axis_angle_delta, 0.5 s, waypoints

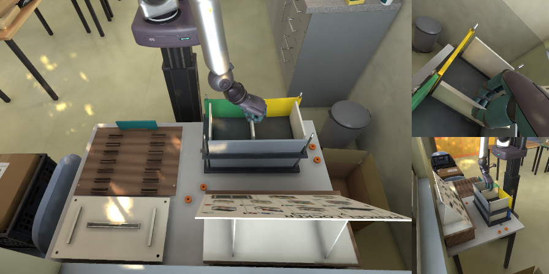R 358 327 228, 0 0 -100, -1 100 0, 3, tips 15 38 125, 23 56 126, 7 56 126, -10 40 62, -21 40 56. Base. Camera 921 216 917, -57 -7 -82, -3 100 -6

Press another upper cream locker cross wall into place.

position: 0.0 0.9 0.0; rotation: -0.95 0.26 -0.17 0.1; gripper: 0.0; thumb: 0.2 1.4 -0.5; index: -0.1 -0.7 -0.3; middle: -0.1 -0.6 -0.3; ring: 0.0 0.0 -0.4; little: 0.0 0.1 -0.4
base: 0.0 0.0 0.0
